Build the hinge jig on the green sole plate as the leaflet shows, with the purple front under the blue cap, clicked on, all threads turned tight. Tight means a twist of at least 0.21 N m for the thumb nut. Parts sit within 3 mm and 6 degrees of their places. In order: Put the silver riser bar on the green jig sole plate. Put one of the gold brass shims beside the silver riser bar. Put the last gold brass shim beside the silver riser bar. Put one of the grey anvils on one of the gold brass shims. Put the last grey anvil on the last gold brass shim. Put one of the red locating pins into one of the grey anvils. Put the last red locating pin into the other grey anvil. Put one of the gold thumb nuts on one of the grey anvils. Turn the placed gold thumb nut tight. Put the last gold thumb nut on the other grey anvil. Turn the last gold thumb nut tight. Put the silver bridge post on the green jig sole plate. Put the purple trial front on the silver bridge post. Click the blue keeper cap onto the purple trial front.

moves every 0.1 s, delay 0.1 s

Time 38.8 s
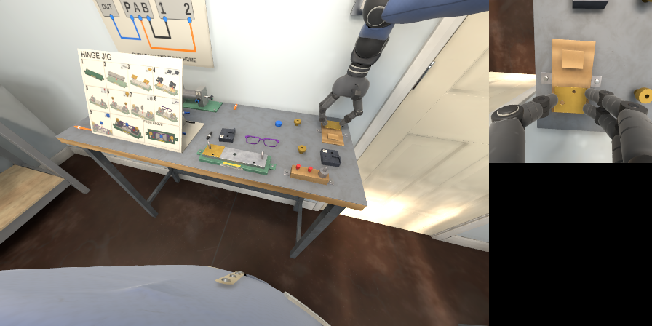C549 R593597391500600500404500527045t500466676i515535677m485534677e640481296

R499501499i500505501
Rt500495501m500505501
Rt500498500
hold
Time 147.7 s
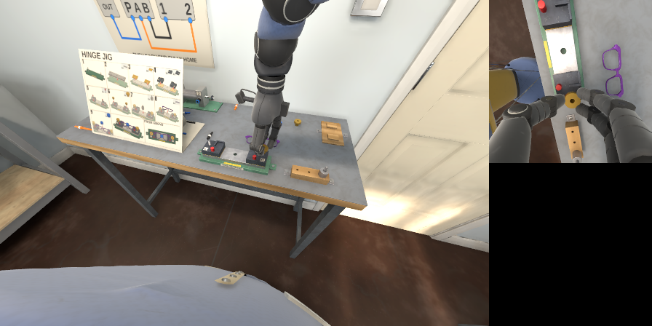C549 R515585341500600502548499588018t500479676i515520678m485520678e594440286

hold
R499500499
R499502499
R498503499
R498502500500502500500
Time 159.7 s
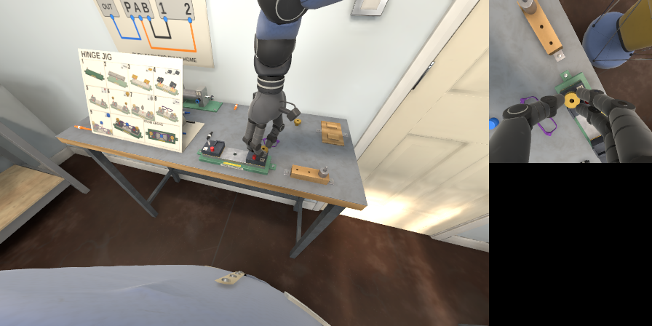C549 R516586342501600499419500441018t500478676i515519677m485520678e609460302

R498498499501547500500e509510505
R498498499500547500500
R498498499500547500500e508511505
R498498499501547500500
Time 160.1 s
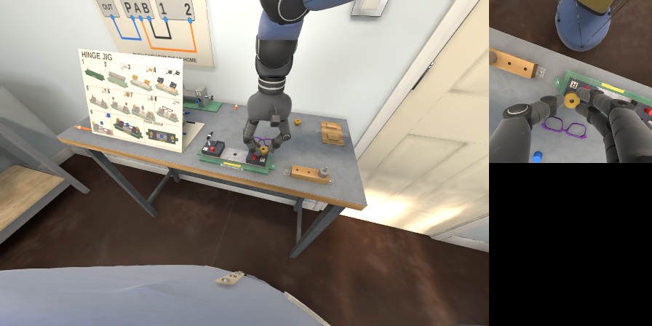C549 R516587342500600499400500508018t500478676i515519677m485520678e612465304

R498498498501547500500e508509503
R498498498501547500500
R498498498500546500500e506509504
R498498499500539500500
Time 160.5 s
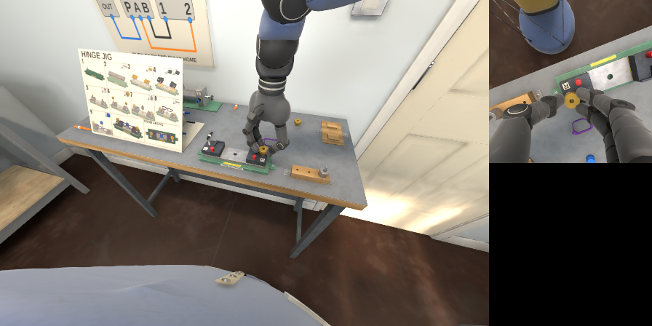C549 R516586341499600500429499571018t500478676i515519677m485520678e615469306

R498498499501531500500
R498498499501518500500
hold
Rt500509497i500496498m500492497
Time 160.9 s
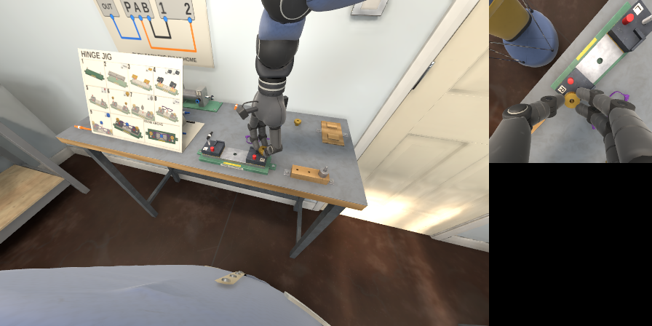C549 R515586341499600501461499592018t500479676i515519677m485520678e616471307

Rt500507498i500497499m500494498
hold
hold
R499497499
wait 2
Rt500505498i500497499m500495498
Rt500502499i500499499m500498499
R498497499t500499500i500501500m500501500
Rt500498500i500502500m500502500
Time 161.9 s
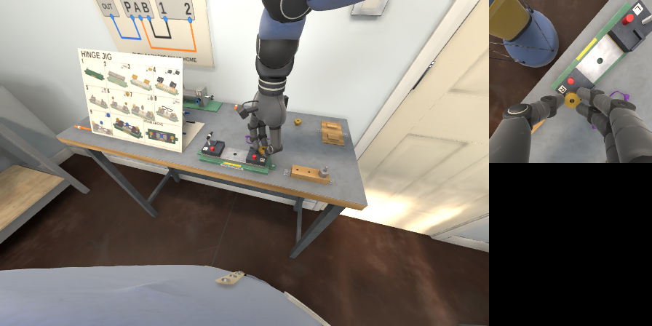C549 R516586341499600501460499592020t500478676i515520678m485521679e616471307

Rt500496500i500503500m500503500
R499499499t500495500i500505500m500504500
Rm500505499
Rm500503499
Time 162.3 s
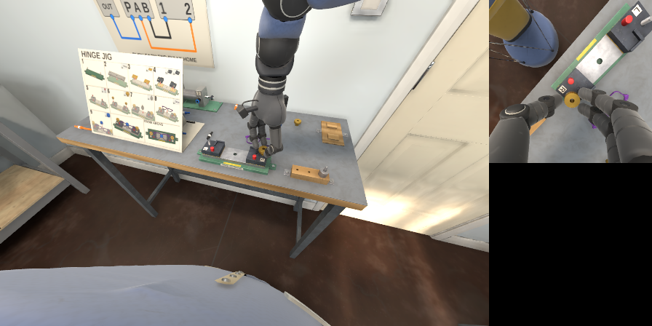C549 R515586341499600501460499592028t500474676i515524678m485525679e616471307

hold
R499498499i500501500
R499497500500498500500
R499497500500488500500m500499500e501496497
R499497500499476500500
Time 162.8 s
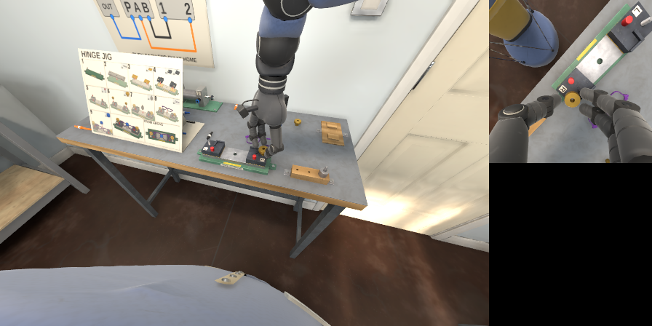C549 R516585341499600501459499591031t500472676i515526678m485527678e616471307

R499498500499464500500e499494496
R499499501500456500500
R499498501500453500500e497492495
R499499501500453500500
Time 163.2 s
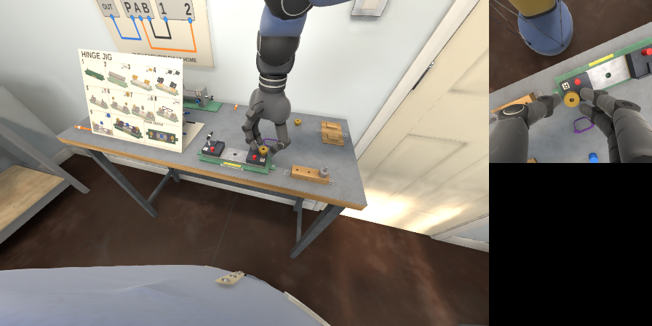C549 R516585341499600500420499561031t500472676i515526678m485526678e615468305

R499499501500453500500e495492495
R499499501500453499500
R499498500500453499500e493491495
R498499500499453500500
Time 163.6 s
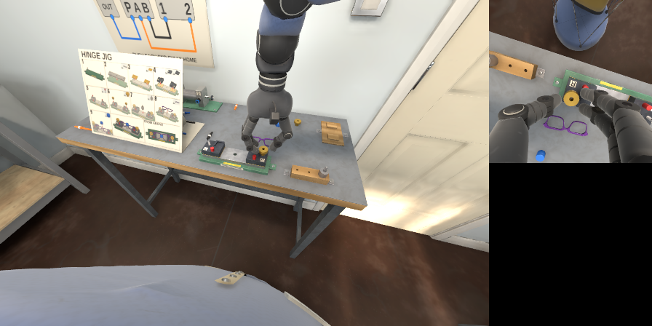C549 R516585342500600499400500494031t500472676i515526678m485526678e612464303

R498499501499453500500e493491495
R498500501500452500500
R497499500500452500500e491489494
R498499499500452500500
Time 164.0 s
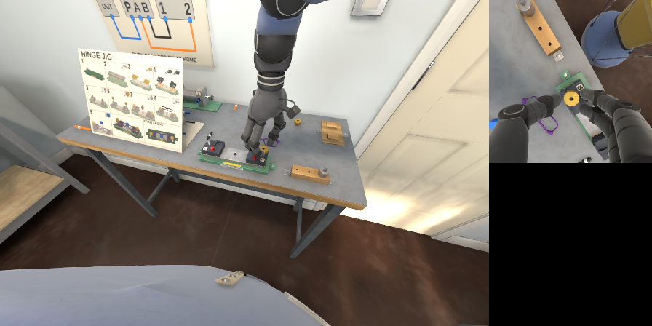C549 R516585342501600499429499430031t500472676i515526678m485526678e609459301

R498499499500451500500
R498499500500450500500e491490494
R497498500500451499500
R497499499500451499500e491489493
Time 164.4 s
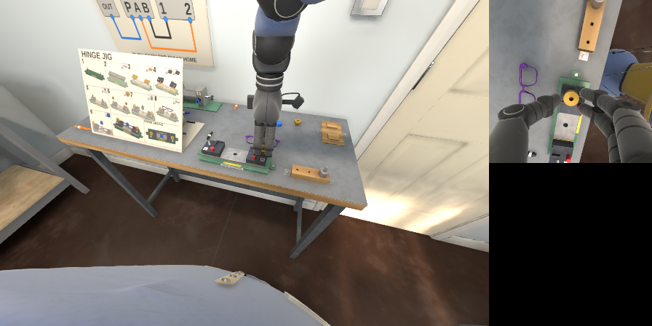C549 R515585342501600499495499400031t500472676i515526678m485526678e605455298

R497499499500451500500
R498499499499451500500e495491492
R499499498499451500500
R499499498500451500500e495491492
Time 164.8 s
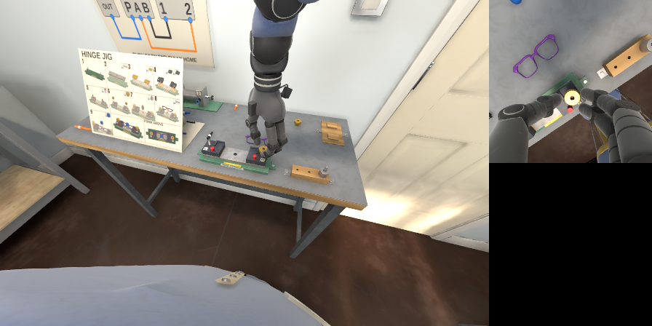C549 R514585342502600500563499423031t500472676i515526678m485526678e601450295

R498499498500451500500
R499499498500451500500e495492492
R499499498499451500500
R499499498499451500500e496492492
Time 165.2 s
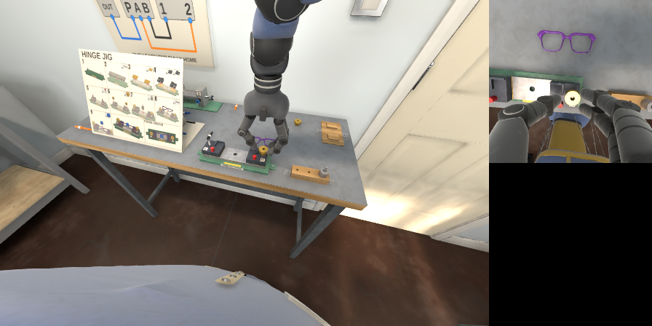C549 R514585342502600502599499486031t500472676i515526678m485526678e598446291

R500499499500451500500
R499499498500451500500e496493492
R500499498499451500500
R500499499499451500500e495493492
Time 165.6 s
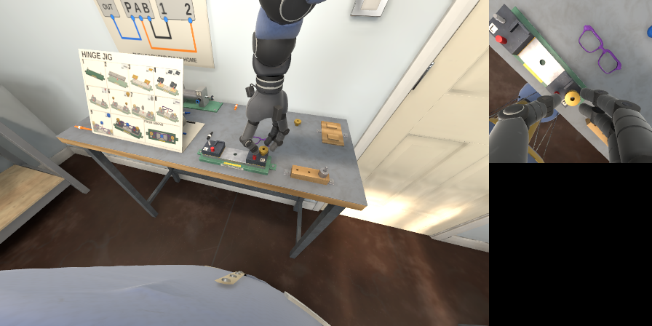C549 R515585341500600502583499556031t500472676i515526678m485526678e596442288

R500499500500452500500
R500501499500459500500
R500502499500468500500
R500502500500482500500
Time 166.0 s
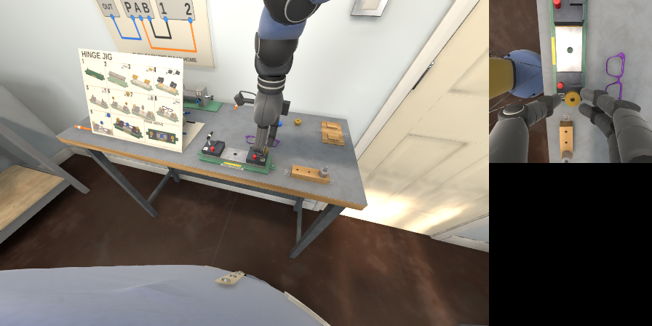C549 R515585341499600502527499596031t500472676i515526678m485526678e594439285

R499500500
hold
hold
hold
hold
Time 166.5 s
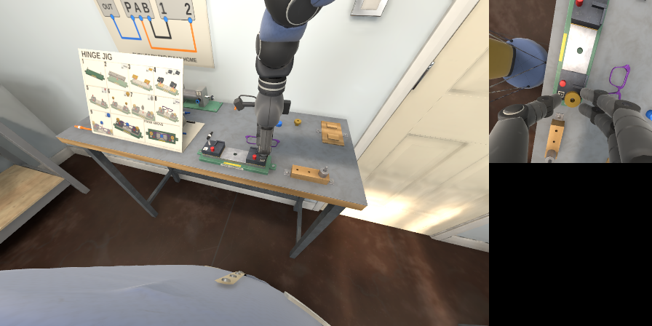C549 R515586341499600502512499599031t500472676i515526678m485526678e593439284

R499500499
hold
R499500500
hold
hold
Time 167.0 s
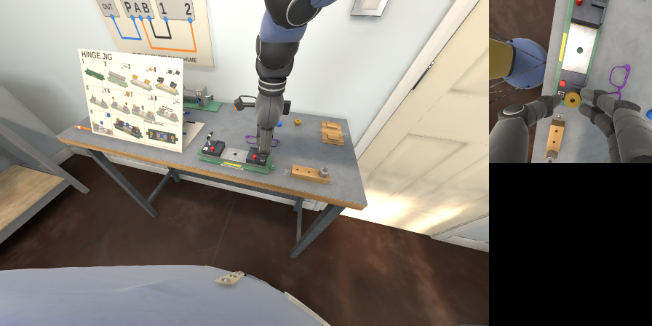C549 R515586341499600502512499599031t500472676i515526678m485526678e593439285

Rt500504500i500497500m500497500
Rt500505500i500496500m500496500
R499499499500501500500i500496500m500496500
Rt500505500i500496500m500496500
Rt500505500i500501500m500496500
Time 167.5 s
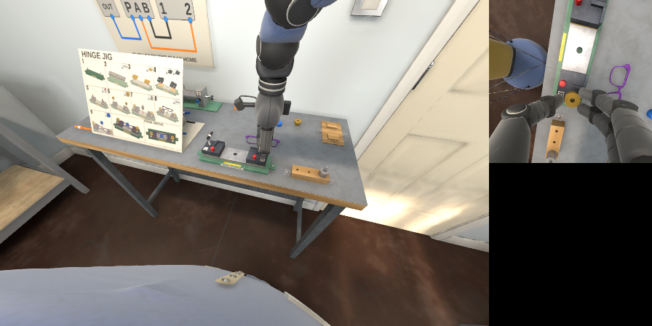C549 R515586341499600502513499599023t500477676i515523678m485523678e593439285

R498499499500503499500i500501500m500496500e497499500
R498499499500513500500t500503499i500497499m500498499e499501502
R498499500500525500500t500506497i500493498m500495498
R498500500500537500500t500503498i500494499m500496498
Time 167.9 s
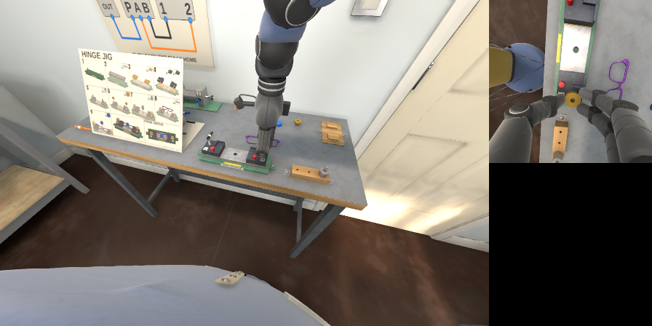C549 R515586341499600502526499597021t500479677i515523678m485522678e593439285

R497500500501545500500t500505498i500495499m500494498e506508508
R497499500501549500500t500506497i500495498
R498499500500549500500t500508497i500494498m500494498e506509509
R498499500500549500500t500509497i500493498m500493498
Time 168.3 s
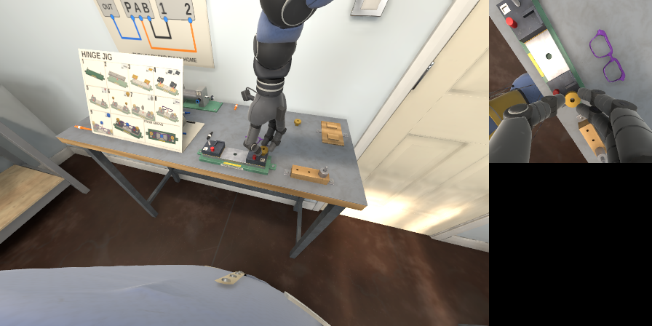C549 R515586341500600502581499559019t500480676i515522678m485521678e596442288

R498499500501549500500t500510497i500493498m500492498
R498499501501549500500e505509509
R498499501500549500500
R498499500500549500500e504509510
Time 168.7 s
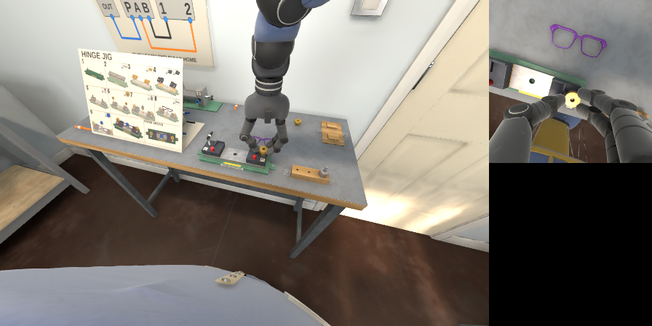C549 R514586342501600502599499490018t500480676i515521677m485521678e598446291

R499499500500549500500
R499499500501549499500e506510509
R500500500501549500500e506511508
R500499500500550500500
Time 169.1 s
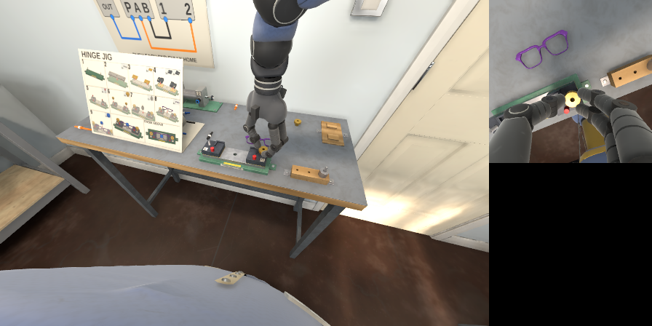C549 R515586342502600501566499425018t500480676i515521677m485520678e601450295

R500499500500549500500e508511509
R500500500500549500500
R500499499500549500500e508511507
R500499499500549500500
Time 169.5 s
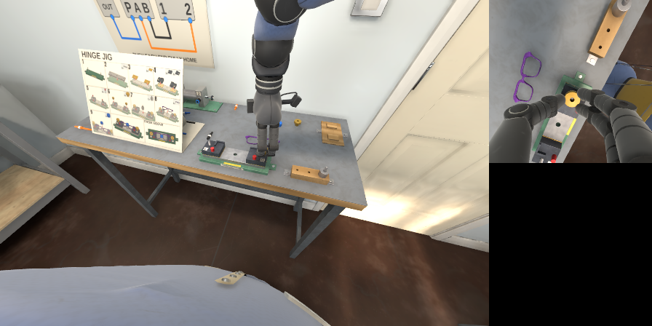C549 R515586343501600500498500400018t500480676i515521677m485520678e605455298

R500499499500549499500
R500499498500549499500e509512507
R499499498501549500500
R499499498501548500500e510511505
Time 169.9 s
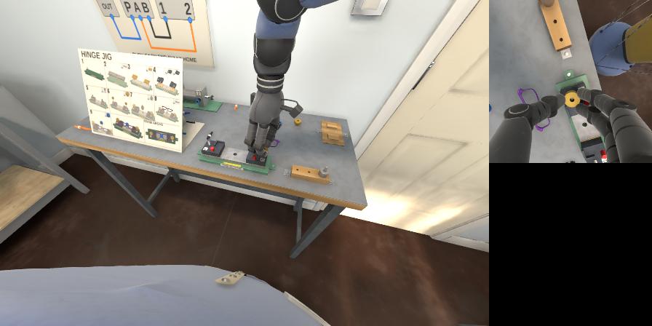C549 R516586342501600499431500427018t500479676i515521677m485520678e608459301

R499499498500547500500
R499499498500547500500e508511506
R499499497500547500500
R498499497500547500500e508510505
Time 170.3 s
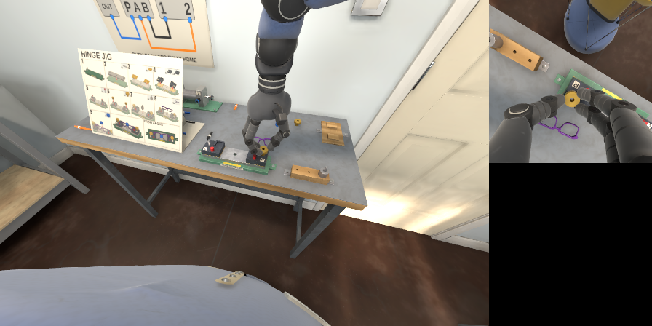C549 R516586342500600499401500490018t500479676i515520677m485520678e612464303

R498500498500547500500t500512495i500493498m500492497
R498499497501547500500e507510505
R498499497501547500500
R497500498500546500500e506510505
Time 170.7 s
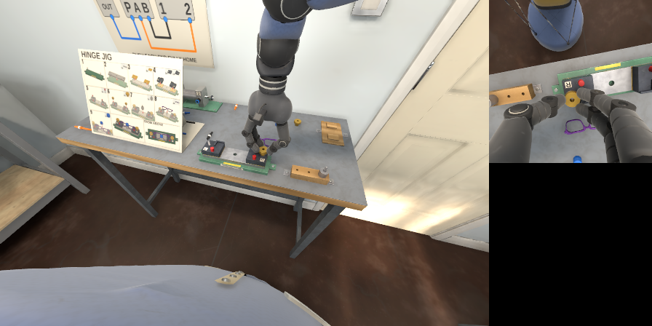C549 R516586341499600500418499557017t500481676i515520677m485520678e614468305

R497500498500540500500t500508498i500495499
R497500498500531500500t500507498m500493498
R498500499500517500500
Rt500503499i500498500m500496499
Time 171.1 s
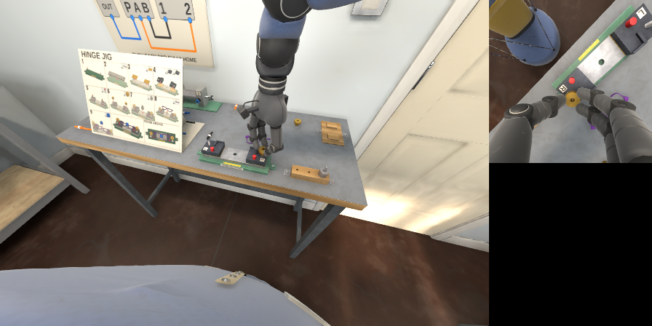C549 R516586341499600500459499591017t500481676i515520678m485521678e616471307

hold
R498500499500500500500
hold
hold
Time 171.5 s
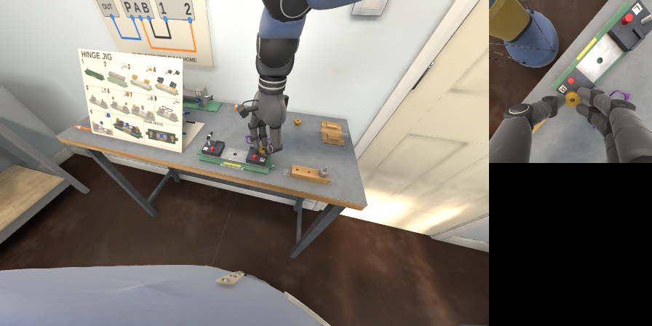C549 R516586341499600500461499592018t500480676i515521678m485521678e616471307

Rt500503499i500498499
Rt500501500i500499500m500499500
Rt500499500i500501500m500501500
Rt500498500i500502500m500502500
Rt500496500i500504500m500503500
Rt500495500i500505500m500504500
Rt500494500m500505500
Rm500503500
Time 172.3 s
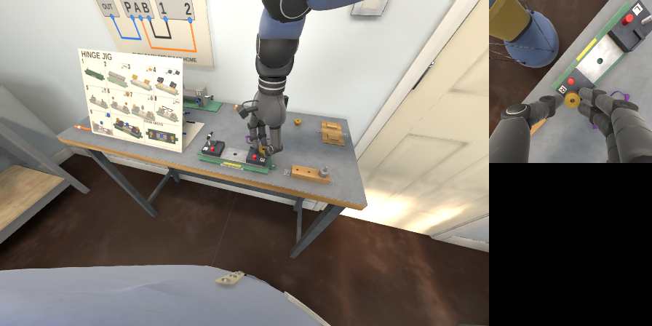C549 R516586341499600500461500592027t500476676i515525678m485525678e616471307

Rm500501500
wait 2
R499498500
R499497500501498500500
R499496500500487500500e501495496
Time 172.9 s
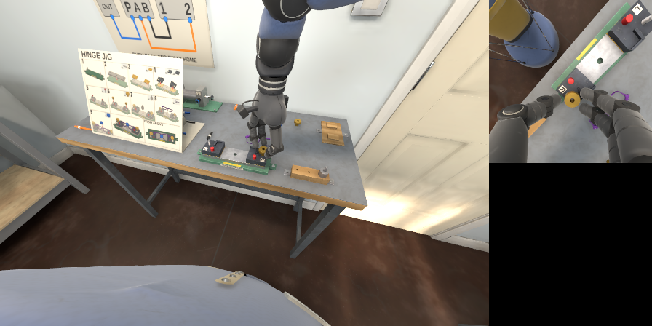C549 R516586341499600500460499592032t500472676i515526678m485527678e616471307

R499497499500475500500e499493495
R499498500500464500500
R499499501500457500500e498494496
R500499501499454500500
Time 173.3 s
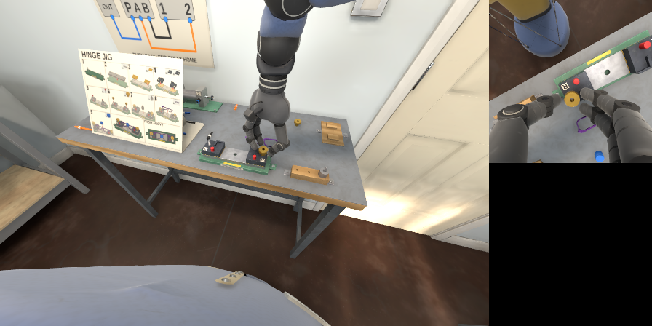C549 R516585341499600500426499567032t500472676i515526678m485527678e616469306

R499499500499453499500e495492496
R499499501500453500500
R498498501500453500500e494491495
R499499501500453500500
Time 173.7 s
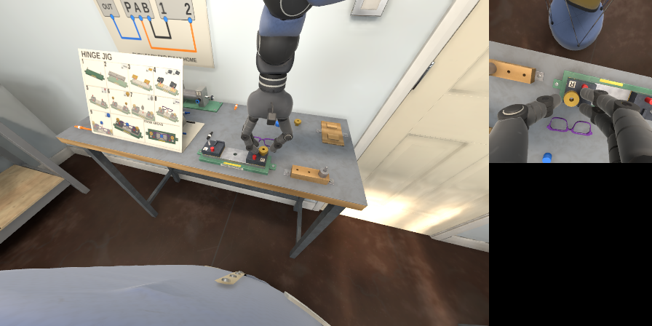C549 R516585342499600499400499503032t500472676i515526678m485527678e613465304

R498499501500453500500e492490495
R498499501500453499500
R498499500500452499500
R498500500499451500500e493491495
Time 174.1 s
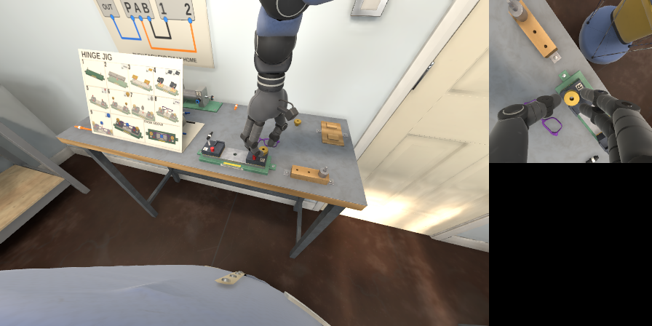C549 R516585342501600499422500437032t500472676i515526678m485527678e610460302

R498499500499451500500
R497498499500451500500
R497499499500451500500e492490493
R497499499500451500500
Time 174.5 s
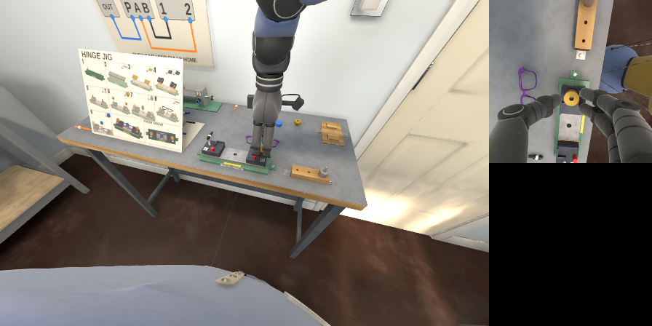C549 R515585342502600499485499401032t500472676i515527678m485527678e606456299

R498499499500451500500e492490493
R498499499500451500500
R498499499500451500500e493491492
R498499499499451500500
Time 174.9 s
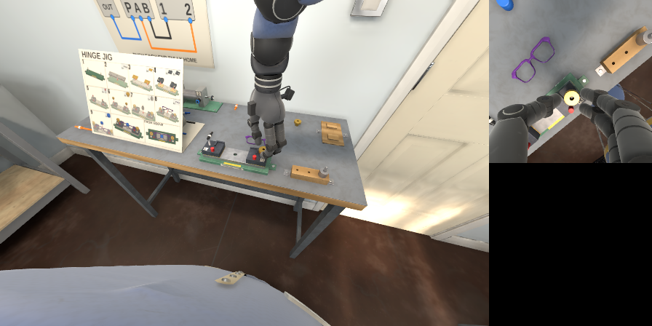C549 R515585342502600501556499417032t500472676i515527678m485527678e602451296

R498498498500451500500
R499499498500451500500e495491492
R499500498500451500500
R499499498499451500500e495492492
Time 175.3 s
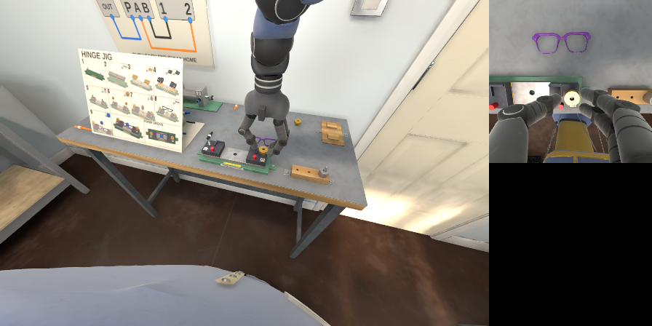C549 R515585342502600502597499477032t500472676i515527678m485527678e599447292

R499499498499451500500
R500499498500451500500
R500499498500451500500e495492492
R500499499500451500500
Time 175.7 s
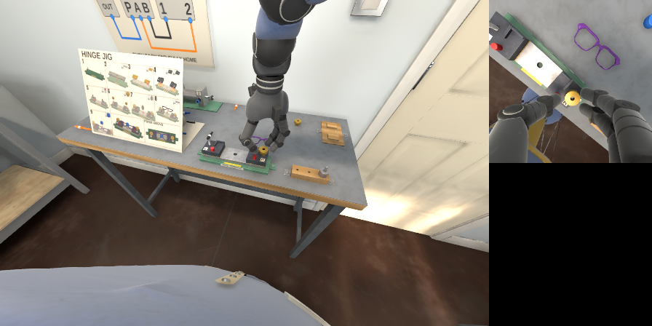C549 R515585341500600502588499548032t500472676i515527678m485527678e597443289

R499499499500450500500
R500499499499452500500e494494493
R501501499499459499500
R499502500500468500500
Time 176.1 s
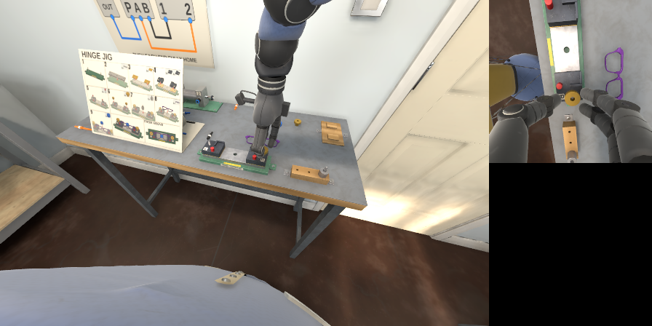C549 R515585341499600501534499594032t500472676i515527678m485527678e594440285

R499502500500482500500
hold
hold
hold
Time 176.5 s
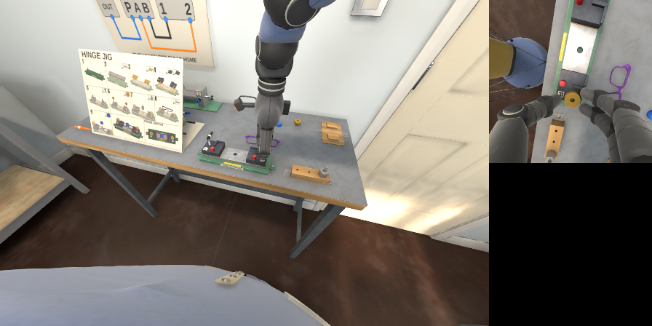C549 R515586341499600501512499599032t500472676i515527678m485527678e593439285

Rt500504501i500495500m500494500
hold
Rt500505500i500495500m500494500
R499499499500501500500t500506500i500495500m500494500
Rt500506500i500494500m500499500
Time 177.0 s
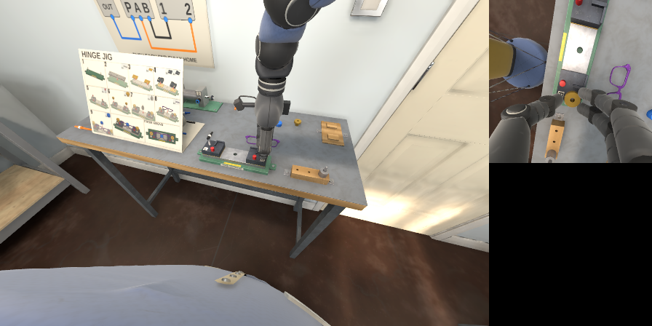C549 R515586341499600501512499599024t500476677i515523678m485523679e593439285

R499499499500503500500t500505500i500499500m500500499
R498500499500513500500t500503498i500497498m500495498
R498500499500525500500t500507497i500493497m500491497e503504504
R498500500501537500500t500510495i500489496m500487496
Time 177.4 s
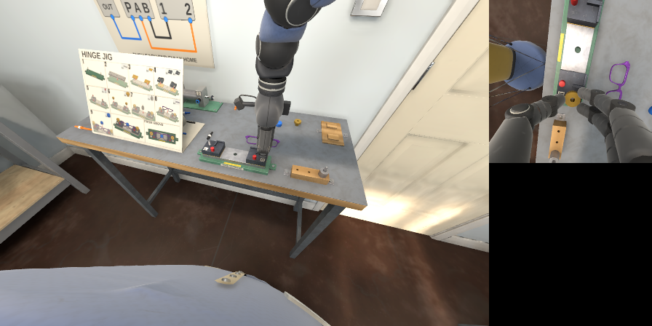C549 R515586341499600501521499598020t500480677i515522679m485523679e594440285

R497499500501545500500t500511496
R497499500500549500500m500490497e507509509
R497499500500549500500t500511496
R497499500501549500500
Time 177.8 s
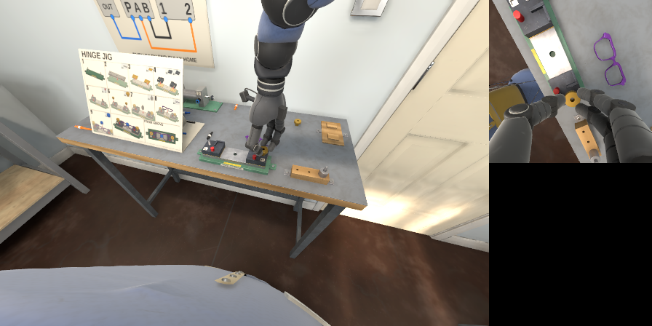C549 R515586341500600502575499566017t500480676i515521678m485520678e596442288

R498499501501549500500e505508510
R498499501500549500500
R498499501500549500500
R499500501500550500500e505510508
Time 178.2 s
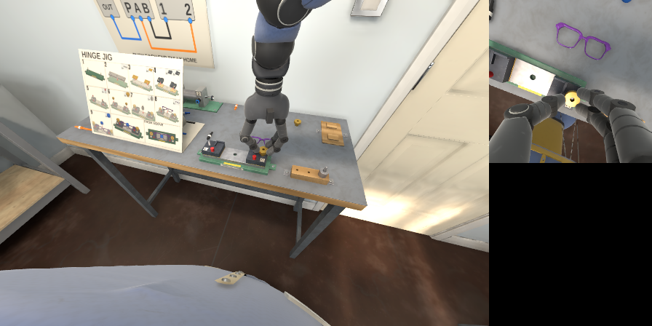C549 R514586342501600502600499499017t500480676i515520678m485520678e598446292

R499499501501550499500
R499499500501549499500
R499500500500549500500e509512510
R500500500500549500500
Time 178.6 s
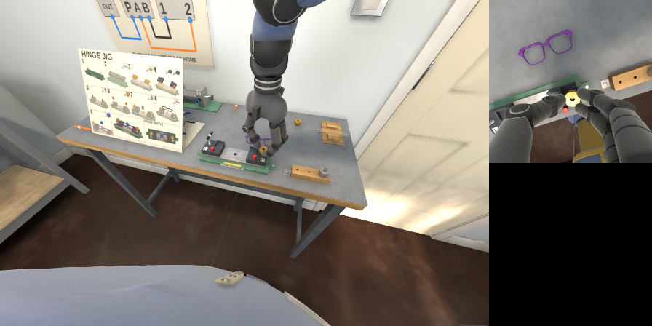C549 R515586342502600501573499431016t500481676i515520678m485519678e601450295

R500500500501549500500
R500500500501549500500t500509496i500492497m500494498e509511508
R500500499500549500500t500506498i500494498m500496499
R500500499500549500500t500503499i500497499m500498500e508512508
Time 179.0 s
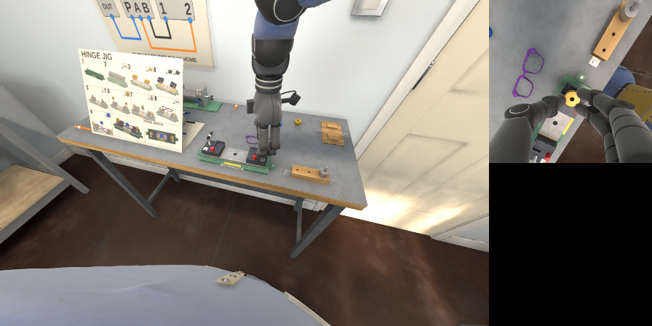C549 R515586343501600500508500400016t500481676i515520678m485518678e604454298

R501501499500549500500
R500500499500549500500e509512507
R500500498500549500500
R500501498500548500500e509512506
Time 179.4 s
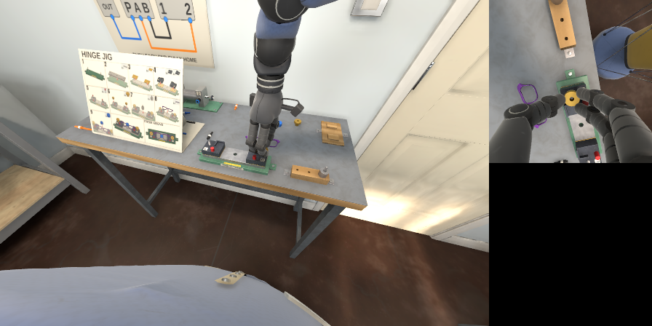C549 R516586343501600499439500421017t500480676i515519678m485518678e608459301

R500501498500547500500t500505498
R499500497500547500500
R499500497500547500500e508511506
R499501497500547500500
